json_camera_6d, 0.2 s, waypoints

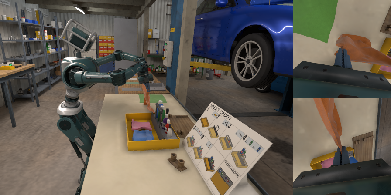R 15 -57 1384, 24 90 35, 96 -29 7, 2. L -20 -120 1569, 14 93 34, 17 31 -94, 3. Base. Camera 588, 4 -95 -31
{"right": {"position": [0.015, -0.057, 1.384], "rotation": [-0.166, -0.319, 0.933, 0.956, -0.286, 0.072], "gripper": 0.002}, "left": {"position": [-0.020, -0.120, 1.569], "rotation": [0.975, -0.187, 0.115, 0.170, 0.311, -0.935], "gripper": 0.003}, "base": [0.000, 0.000, 0.000]}

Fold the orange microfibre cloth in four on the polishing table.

{"right": {"position": [-0.001, -0.043, 1.386], "rotation": [-0.166, -0.315, 0.935, 0.951, -0.302, 0.067], "gripper": 0.000}, "left": {"position": [-0.037, -0.106, 1.571], "rotation": [0.974, -0.195, 0.113, 0.170, 0.309, -0.936], "gripper": 0.005}, "base": [0.000, 0.000, 0.000]}
